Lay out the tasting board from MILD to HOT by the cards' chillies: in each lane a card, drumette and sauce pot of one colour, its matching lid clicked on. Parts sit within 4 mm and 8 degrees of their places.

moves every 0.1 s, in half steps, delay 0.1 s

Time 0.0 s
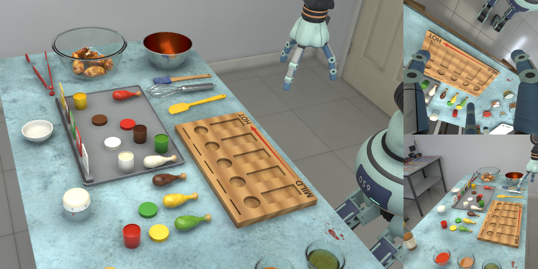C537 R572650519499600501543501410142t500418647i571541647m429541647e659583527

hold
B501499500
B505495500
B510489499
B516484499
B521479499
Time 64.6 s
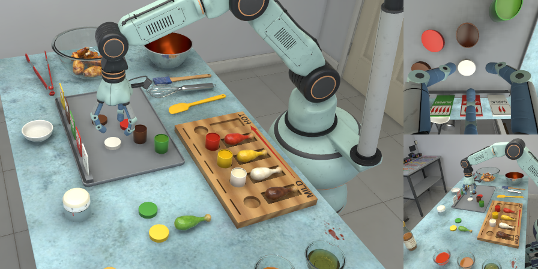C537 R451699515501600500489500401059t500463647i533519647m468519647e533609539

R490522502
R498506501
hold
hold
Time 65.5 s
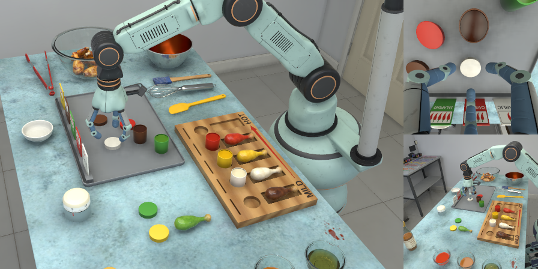C537 R449705515500600500489500401059t500463647i533519647m468519647e529613539

R499532503t500506500i495497500m505497500
R500528500
R500524500t500506500
R500514500t500506500i495497500m505497500
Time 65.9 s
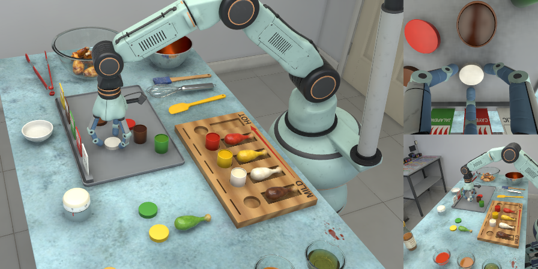C537 R449711516500600500489500401050t500468647i529517647m471517647e527615538

R500504500t500506500i495497500m505497500
Rt500506500i495497500
Rt500502499i499499499m501499499
Rt500514494i483490492m517490492
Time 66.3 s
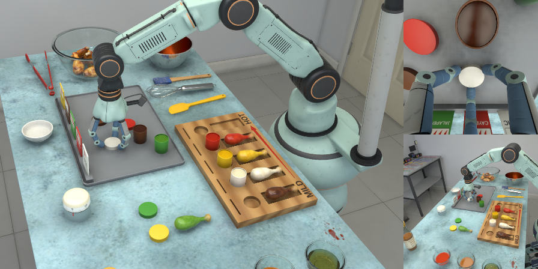C537 R449712516499600500489500401043t500472647i526515647m474515647e527615538

Rt500526487i468481481m532481481
Rt500535480i459476469m541476470
Rm539477471
Rt500533481i460476470m538478472
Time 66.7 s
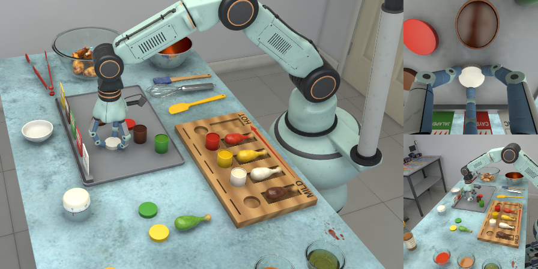C537 R449713516500600500489500401039t500474646i525515646m477513646e527616538

hold
R500496500i460475470
R504478499
R511456496
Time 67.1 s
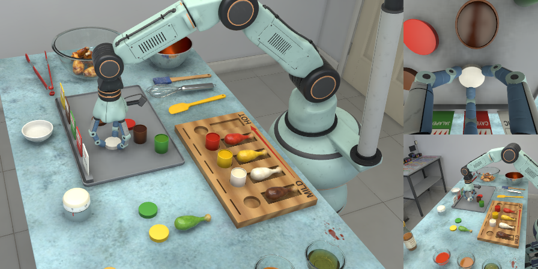C537 R449712516500600500489500401038t500474646i524516646m477514646e527615538

R533438485
R555430476
R576438468
R590452462
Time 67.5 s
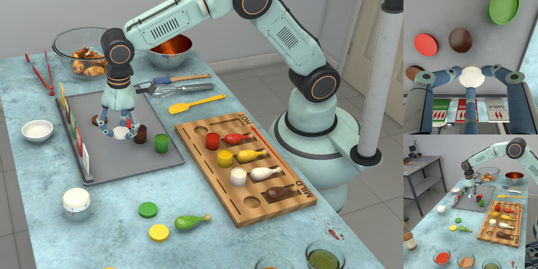C537 R458698512499600500489500401038t500474646i524516646m477514646e534608539

R596470460
R596480460
R600486459i461474470m539479472
R600492459
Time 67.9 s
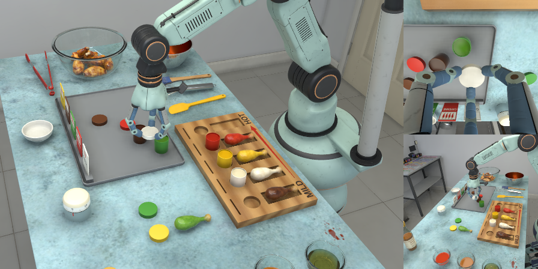C537 R479692503499600500489500401038t500474646i524516646m477514646e550597539

R600496459
R600498459
R602498458500502496500
R597500457
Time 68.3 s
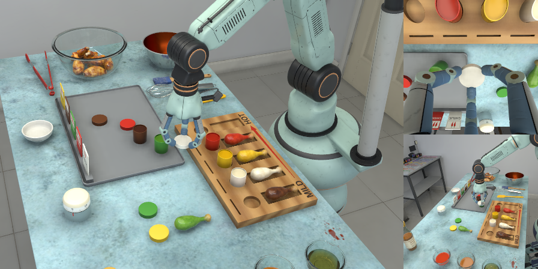C537 R501691493499600500489500401039t500474646i525515646m478515646e563590541

R597502457
R600504459
R598512459
R590518460
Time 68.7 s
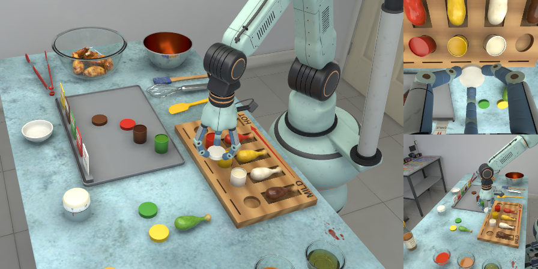C537 R522692484500600500488500401038t500474646i525515646m478515646e571587543

R566524470
R538526483
R517518493
hold
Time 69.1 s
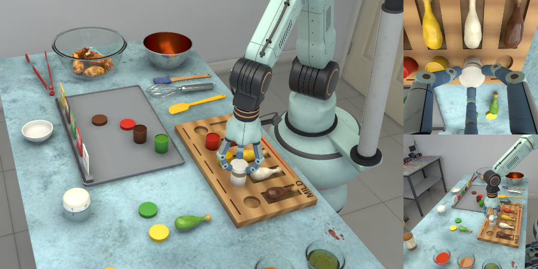C537 R535697478500600500488500401038t500474646i525515646m478515646e573587542

Rm537477472
hold
hold
R499508498
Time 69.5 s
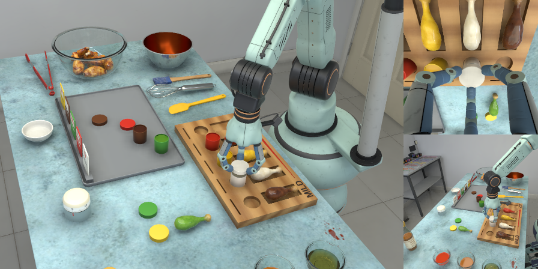C537 R535697478501600500488500401038t500474646i525515646m477514646e572587542

R499518496
R497520497
R497516499
hold
